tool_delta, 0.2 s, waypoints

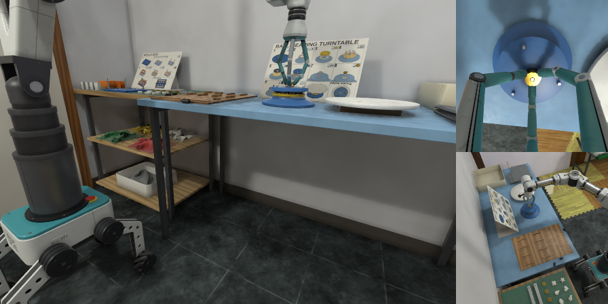R 235 14 861, 0 100 0, 61 0 -80, 21, tips 0 -16 198, 15 8 199, -15 9 199. Base. Camera 879, 1 33 94, 100 -2 0

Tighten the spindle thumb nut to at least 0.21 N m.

R500500499500500516485t500514495i480492493m519489493 B500500500
